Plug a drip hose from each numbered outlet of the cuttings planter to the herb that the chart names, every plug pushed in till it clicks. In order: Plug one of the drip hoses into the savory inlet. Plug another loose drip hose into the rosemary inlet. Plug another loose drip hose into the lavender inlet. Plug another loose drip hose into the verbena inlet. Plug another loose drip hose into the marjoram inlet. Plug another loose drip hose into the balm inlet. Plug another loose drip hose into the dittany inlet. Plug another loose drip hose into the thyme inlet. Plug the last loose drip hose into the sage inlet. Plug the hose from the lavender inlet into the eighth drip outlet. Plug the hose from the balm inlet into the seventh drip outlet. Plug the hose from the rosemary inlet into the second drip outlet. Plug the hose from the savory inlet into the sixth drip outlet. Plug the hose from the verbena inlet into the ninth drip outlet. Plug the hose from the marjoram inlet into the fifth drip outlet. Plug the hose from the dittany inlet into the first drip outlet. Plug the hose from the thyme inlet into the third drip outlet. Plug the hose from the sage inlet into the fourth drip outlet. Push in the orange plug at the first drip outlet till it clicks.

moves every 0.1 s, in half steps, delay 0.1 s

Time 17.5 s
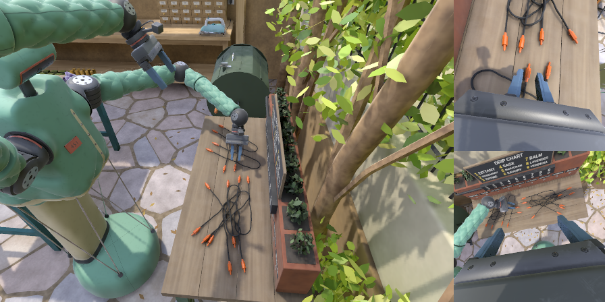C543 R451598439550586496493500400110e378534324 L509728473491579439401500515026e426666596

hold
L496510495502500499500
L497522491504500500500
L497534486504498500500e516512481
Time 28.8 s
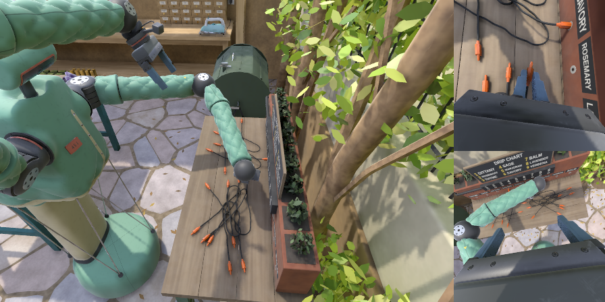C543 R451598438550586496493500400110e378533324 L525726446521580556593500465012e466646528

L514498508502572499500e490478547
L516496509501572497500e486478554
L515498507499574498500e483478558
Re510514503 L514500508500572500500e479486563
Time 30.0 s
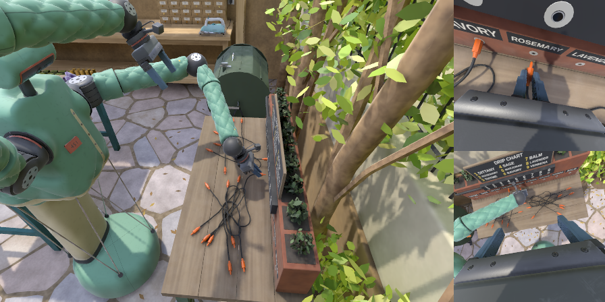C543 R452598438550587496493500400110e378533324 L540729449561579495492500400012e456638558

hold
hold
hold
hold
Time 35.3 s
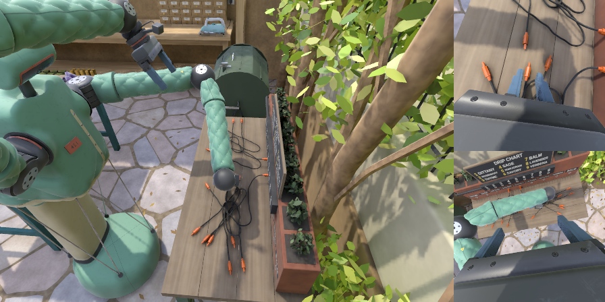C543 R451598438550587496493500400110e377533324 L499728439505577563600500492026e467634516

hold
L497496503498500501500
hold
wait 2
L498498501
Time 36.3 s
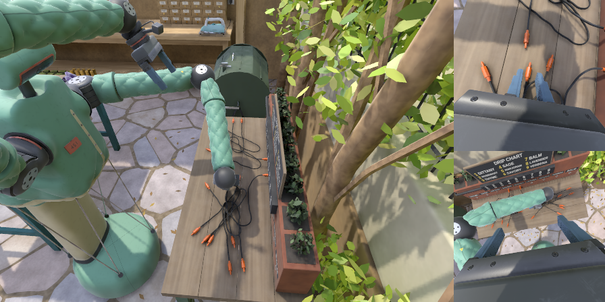C543 R451598438550587496493500400110e378533324 L499731441503581558600500494026e467637521

L499538515485498501500
L500530511492498501500
L498520505
hold
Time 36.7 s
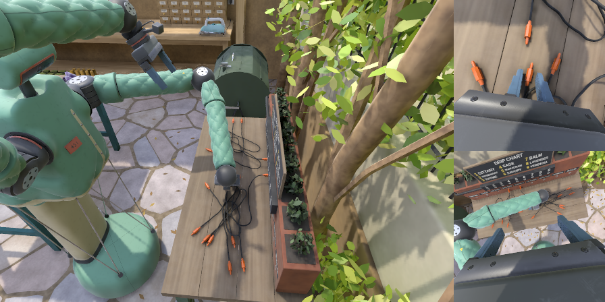C543 R452598438550587496493500400110e377533324 L499739443502585553600501495026e466642526

L498500501
L498498501500500500474
hold
hold
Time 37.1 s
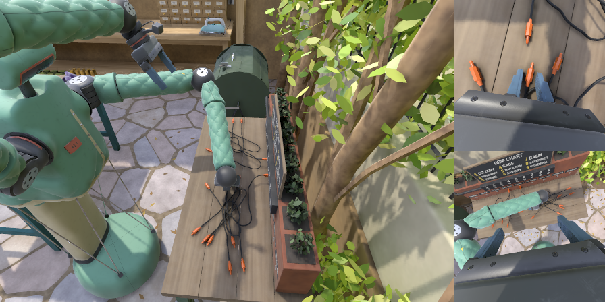C543 R451598438550587496493500400110e377533324 L499739443502585553600501495019e466642526

hold
hold
L498496501
hold
hold
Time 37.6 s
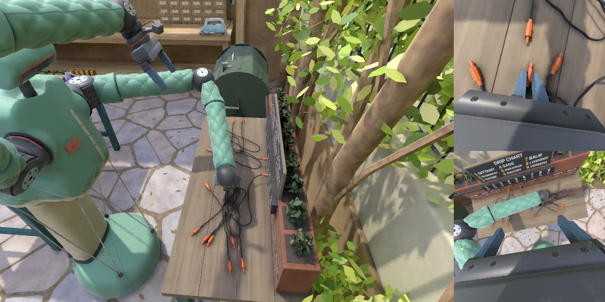C543 R451598438550587496493500400110e377533324 L499739443502585553600501495013e466642526

hold
L499474496e501486491
L501450491499504498500
L512440481502522499500
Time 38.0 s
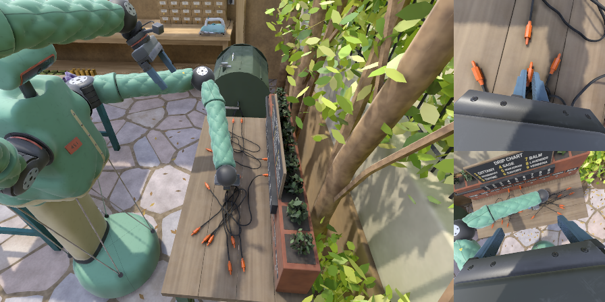C543 R452598438550587496493500400110e377534324 L499734442503585553600500494013e466638526

L526448473504542500500
L540468470504558499500e502468471
L548486469503572497500e502474476
L551494470503574497500e500484489
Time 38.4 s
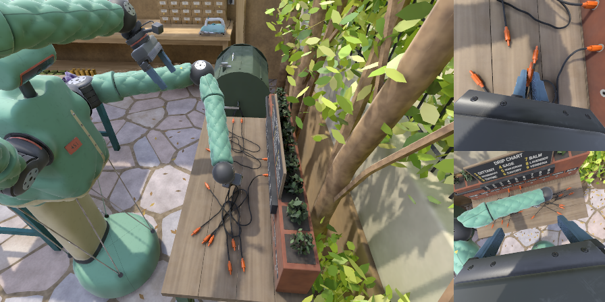C543 R451598438550587496493500400110e377533324 L507727436525583549589500455013e466630521

L551496470503576497500e499484496
L551494470502578495500e498486505
L551494470502578495500e496488517
L551492470500576496500e495492526
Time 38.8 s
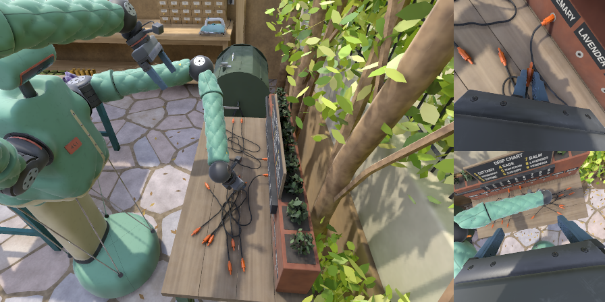C543 R451598438550587496493500400110e377533324 L519727429550581530552500414013e465625523

L551494470500576496500e494498530
L555498471500574496500e495504532
L557502475499568496500e496514529
L556510484499544496500e500520513
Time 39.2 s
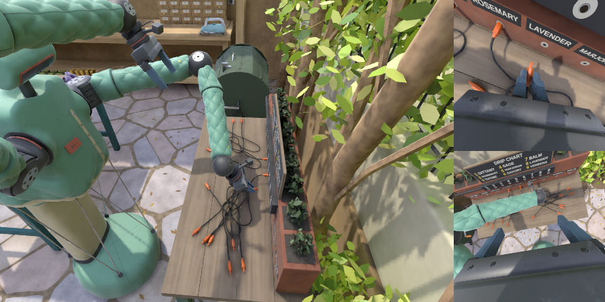C543 R451598438550586496493500400110e377533324 L531727423561580501500501400013e464624529

L546518491497518499500e507528489
L526512497
L506502500499500498500
hold
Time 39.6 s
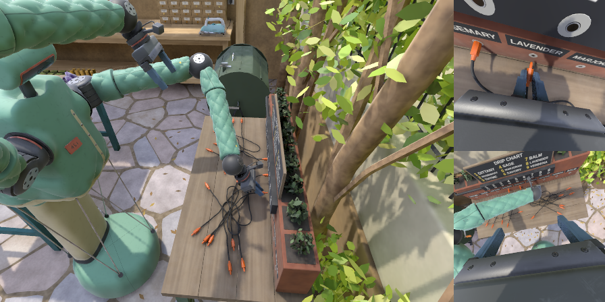C543 R452598438550587496493500400110e377533324 L538730422561579495492500400013e464626529

hold
L498496501
hold
L499498498
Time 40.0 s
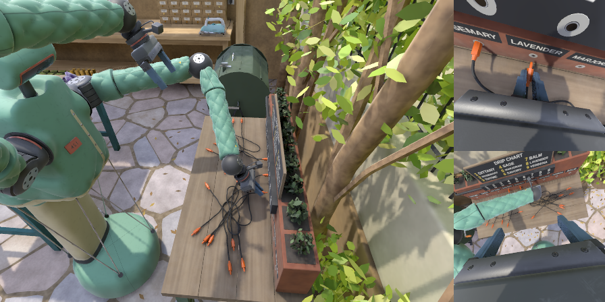C543 R451598438550586496493500400110e377533324 L538730422561579496493500400013e464626529

hold
hold
hold
L510496498500500504500
L521498499500500506500
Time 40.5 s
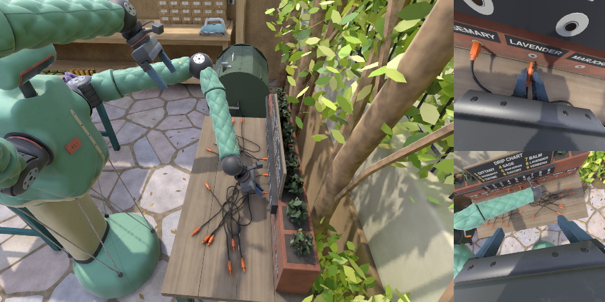C543 R451598438550587496493500400110e377533324 L538730422561579496493500400013e464626528

L523498498500500504500
L517498500499500503500
L517496500501500502500
L519494499
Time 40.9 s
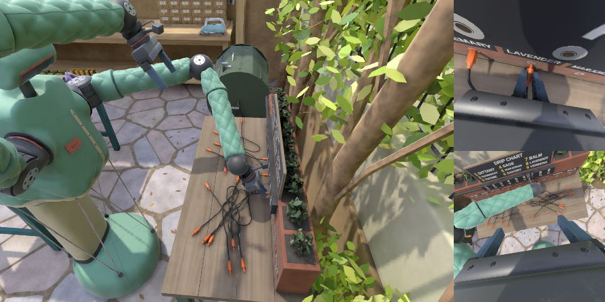C543 R452598438550587496493500400110e377533324 L542730421558582495493500400013e465627527

L521494499500500500500e504510483
L521494499e504510483
L521494499e503508486
L517496500499500492500e504512488
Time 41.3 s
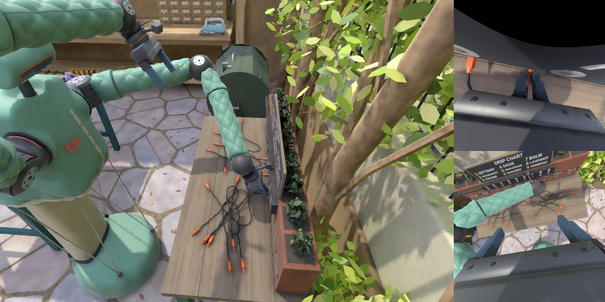C543 R451598438550586496493500400110e378533324 L544730421555583496493500400013e465627525

L510496498498500488500
L506498500497502486500
L506498500498502490500
L508498499500500494500
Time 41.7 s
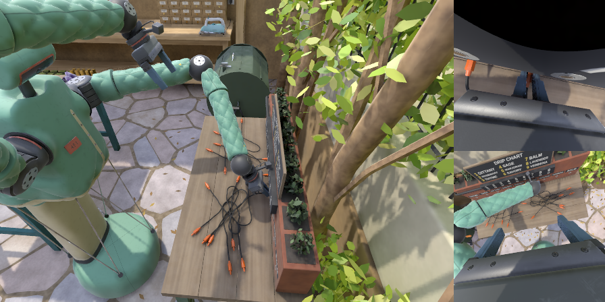C543 R451598438550587496493500400110e378533324 L545730421560580495492500400013e465628526

hold
hold
L504496499
L500496500499500496513
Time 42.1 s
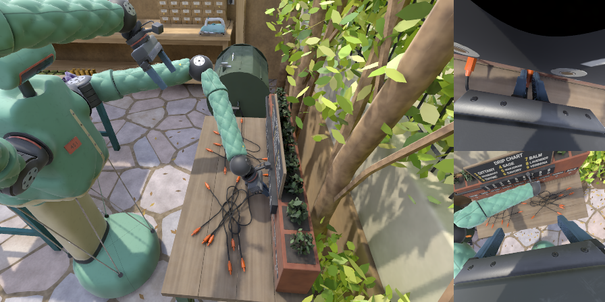C543 R451598438550587496493500400110e378533324 L545730421560580496493500400013e465628526

hold
hold
hold
L494494500
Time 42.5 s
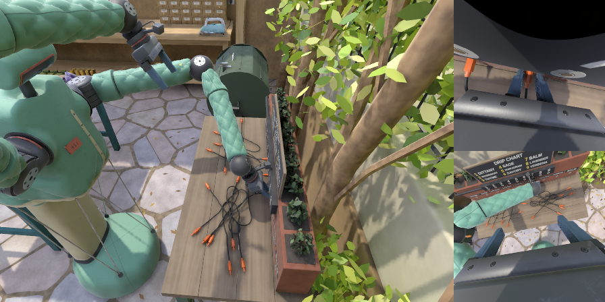C543 R452598438550587496493500400110e377533324 L546730421561579495493500400026e465628526

L484482502
L471468502499502498500
L444466493502510499500e494480513
L420472479502520499500e495478508
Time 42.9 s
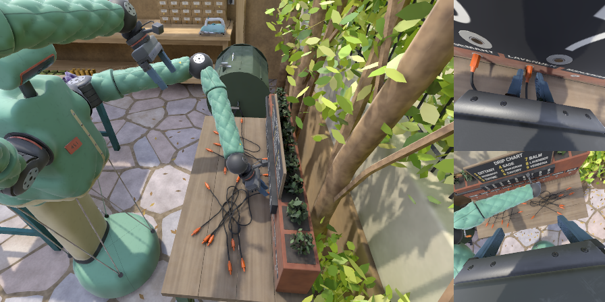C543 R452598438550587496493500400110e377533324 L539725421562579494490500401026e464624529

L419488453500538500500e498490501
L427500429501554502500e502500493
L441506417501562502500e505502479
L450506412499566503500e506498470
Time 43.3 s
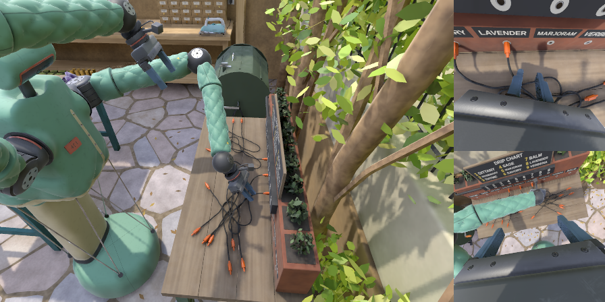C543 R451598438550586496493500400110e377533324 L524724408555579474456501410026e463620529

L451506407498570501500e507494457
L451506407500568500500e507482440
L457504418500560500500
L463502429501552502500
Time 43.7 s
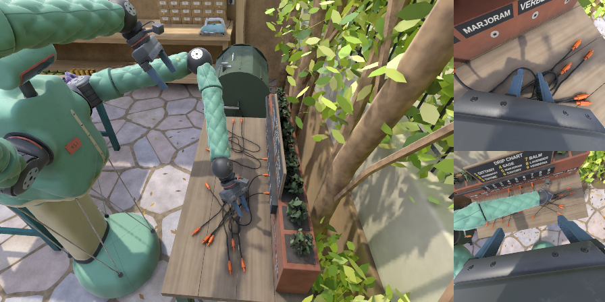C543 R452598438550587496493500400110e377533324 L514726389537579451420501441026e464616519

L463504435501550502500
L469500439498546501500e510530464
L469502445498542501500e519596506
L470504454500540500500e520620518
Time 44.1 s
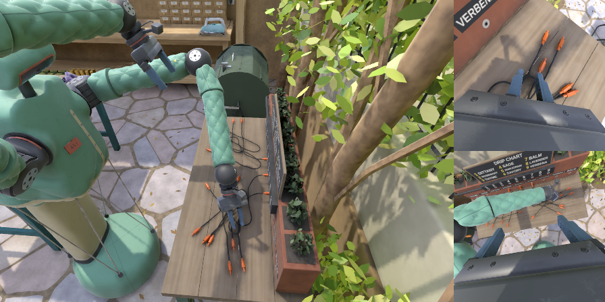C543 R451598437550586496493500400110e378533324 L508727375517580442404500471026e466619511

L475502462500534500500e515602505
L480498469500524500500e509578497
L487496483499512498500e504548500
Le503528497
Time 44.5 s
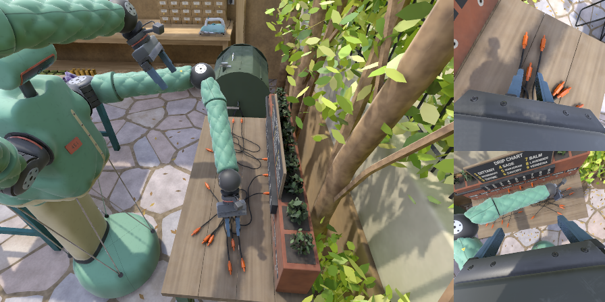C543 R452598438550587496493500400110e377533324 L504728369507580440401500489026e468632512

hold
hold
hold
hold
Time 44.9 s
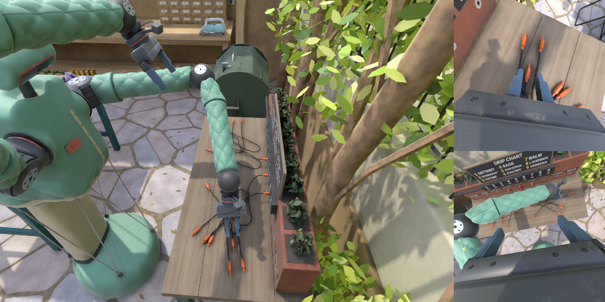C543 R451598438550586496493500400110e377533324 L504728368507580440401500489026e468632512

L497498503
hold
hold
L499510498500502500497
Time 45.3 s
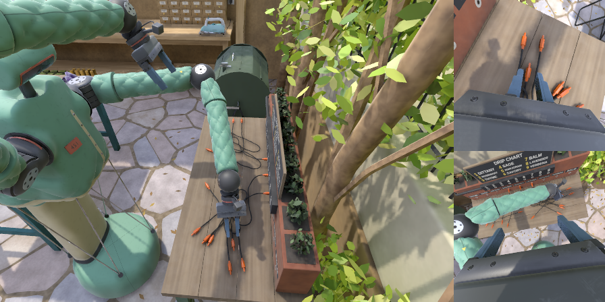C543 R451598438550587496493500400110e377533324 L504728369507580440401500489026e468632512

L499528492
L498540490500502500500e504550483
L498538490500502500500e504548482
L497536491e503542480
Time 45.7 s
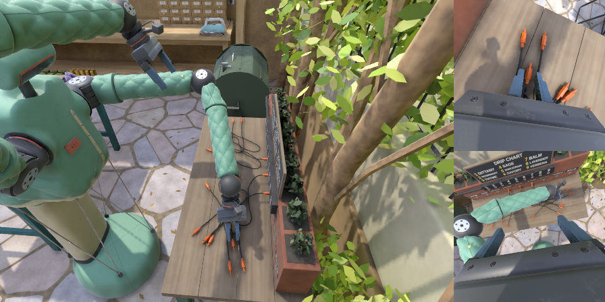C543 R452598438550587496493500400110e377533324 L504736366505580440400500491023e468638510

L498526494e503538484
L497510499e500528496
L498508501500500500477e500524496
Le500524496
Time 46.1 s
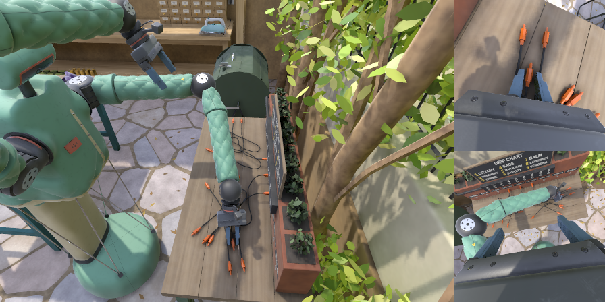C543 R451598438550586496493500400110e377533324 L504739366505580440400499491013e468641508

hold
hold
hold
hold
L498482505
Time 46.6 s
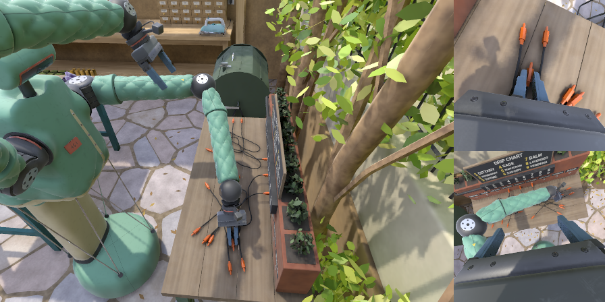C543 R451598438550587496493500400110e378533324 L504739366505580440400499491013e469641508

L500460511499498498500
L506440515499486498500e497448503
L511436517500472500500
L517452511500462500500
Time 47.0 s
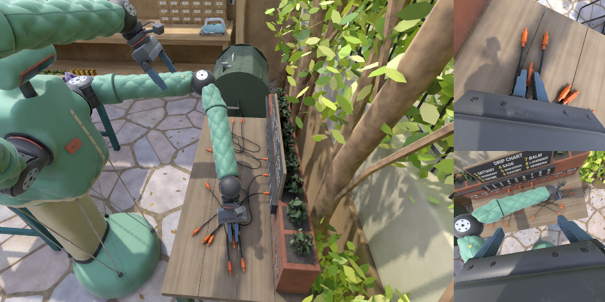C543 R452598438550587496493500400110e377533324 L506731368510579440401500484013e467627509

L518482504500458500500e495456463
L523494498500454500500e502508478
L528500500500446500500e510566505
L533496503500438500500e512586504
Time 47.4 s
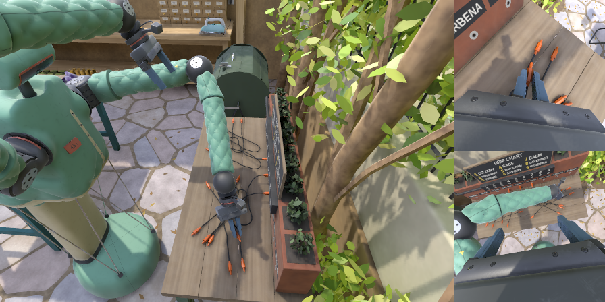C543 R451598437550586496493500400110e378533324 L510727368528580446411500454013e467625506

L535494502499434498500e509570484
L536490499499432498500e506544457
L533492498499432498500e503528439
L535492498499428498500e501522427
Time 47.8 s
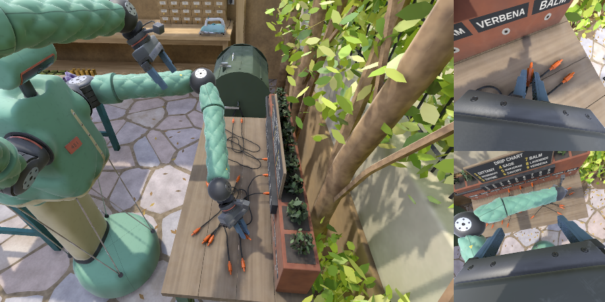C543 R452598438550587496493500400110e377533324 L519727368550579465443500418013e468634500

L540496498499432498500e499522422
L546502498501436497500e496532416
L547510500502456499500e496534431
L542514499500480500500e497530456
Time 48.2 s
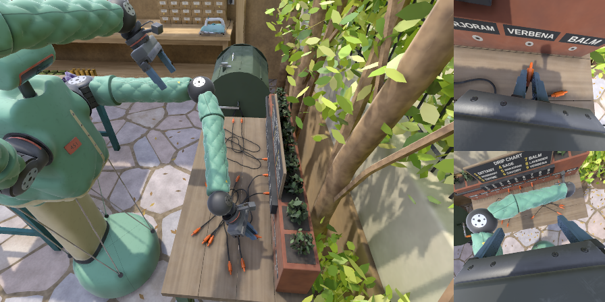C543 R451598438550587496493500400110e378533324 L528727367561579492488500401013e468638485

L528510500
hold
hold
hold
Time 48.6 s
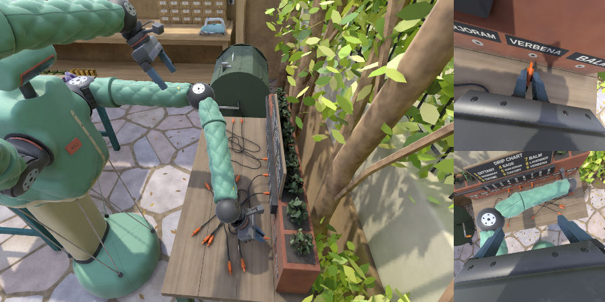C543 R452598438550587496493500400110e377533325 L533730367561579495492500400013e468639484

L498498501500498500500
hold
L503498503
L514496503499500498500
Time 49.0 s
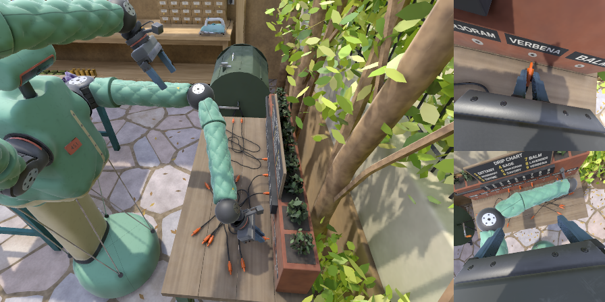C543 R451598438550587496493500400110e377533324 L533730367561579496493500400013e468640483

L522496501
L521498499
L517498500
L517496500500500500500
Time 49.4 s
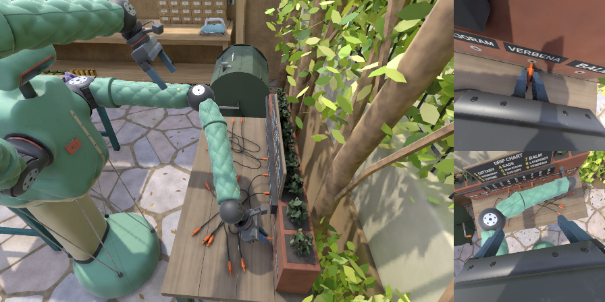C543 R451598438550587496493500400110e377533324 L538730367562578496493500400013e468641482

L517496500501500502500
L519494499
L517496500e498512484
L515496501e498508484
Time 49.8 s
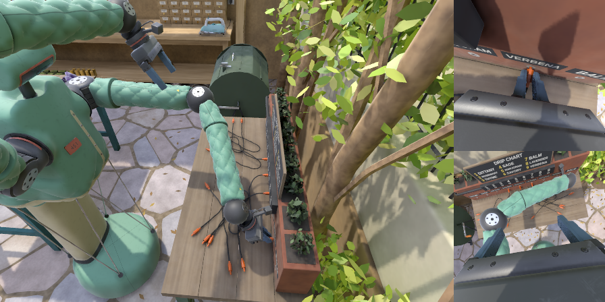C543 R451598438550586496493500400110e377533324 L540730367560580496493501400013e467642481

L513496501498502494500
L509498501498500490500
L506498500498500488500
hold
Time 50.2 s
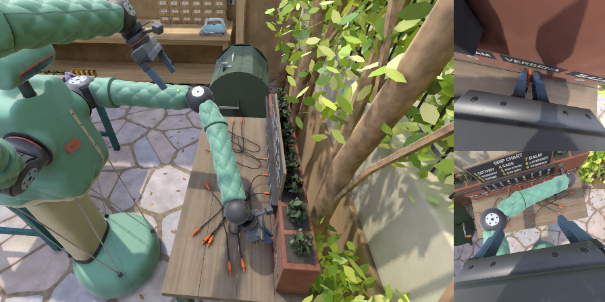C543 R451598438550587496493500400110e378533324 L541730367563578496493500400013e467641480

hold
L503496501
L501496502499500496513
L499496503
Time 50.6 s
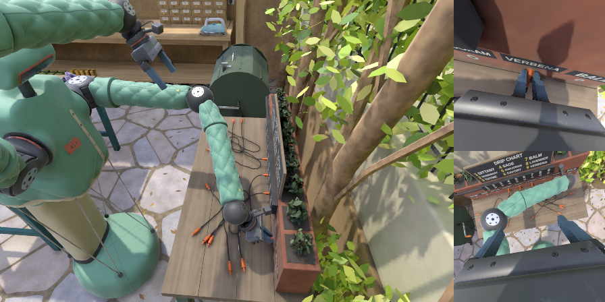C543 R452598438550587496493500400110e378533324 L541730367564577495493500400013e467641481

hold
hold
L494492502
L482478503
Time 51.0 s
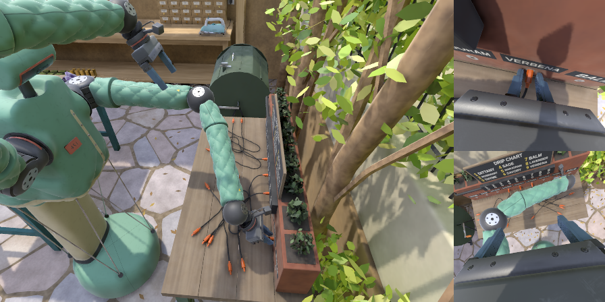C543 R452598438550587496493500400110e378533324 L541730367565576495493500400026e468641481

L463466505500504500500
L431466511500518500500e504474533
L406478516500536500500e504470563
L404488518501554502500e504480580
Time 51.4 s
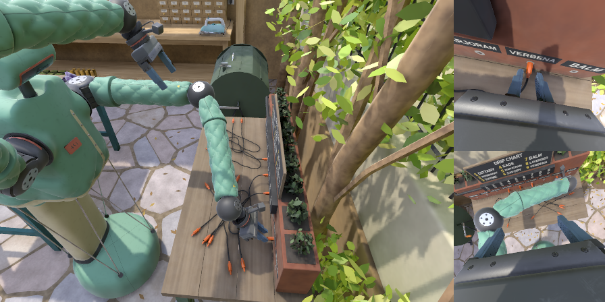C543 R451598438550587496493500400110e377533325 L531725368564576489484500401026e468634490

L417498518501568504500e502486585
L427504516501574504500e499488577
L427504516501576504500e496482570
L427504516501576504500e494474558
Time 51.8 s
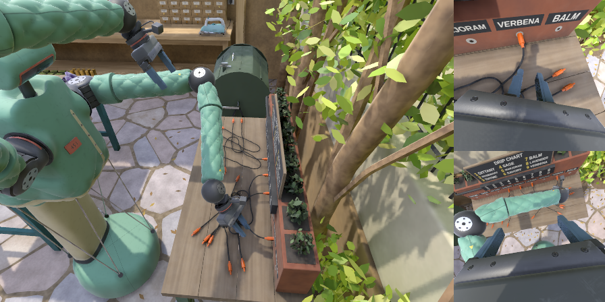C543 R451598438550587496493500400110e377533324 L513725371551577461439500421026e468629508

L430502518501574502500e492458535
L440502516501562502500e491448510
L453498511501550502500e489436483
L461500510503542501500e493458481
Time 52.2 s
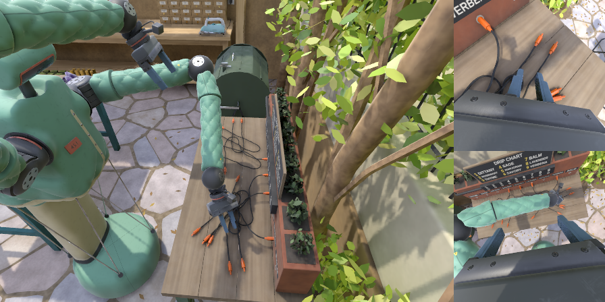C543 R451598438550587496493500400110e377533324 L500726374526578443409500459026e465617512

L463500509503542501500e502516516
L459502509501544502500e510586556
L455500510500544500500e512634572
L454500515500546500500e506644568
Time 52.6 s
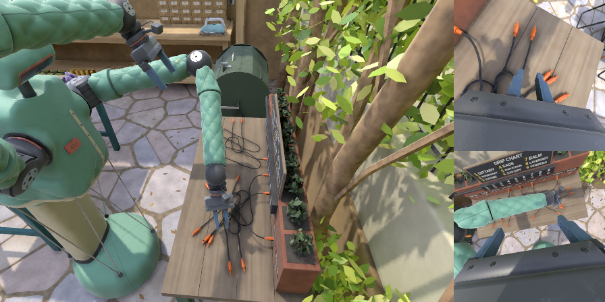C543 R451598438550586496493500400110e378533324 L492726376506579439401500490026e466627521

L444502516502558499500e501632549
L435502516502566499500e499610522
L430500513502572499500e500590504
L428502514502574499500e500572489
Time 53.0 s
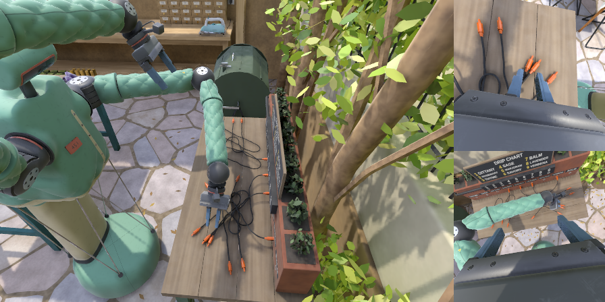C543 R452598438550587496493500400110e377533324 L480727379480580443406500533026e466648528

L440504512502562499500e502550478
L454502509502548499500
L474500505502526499500
hold
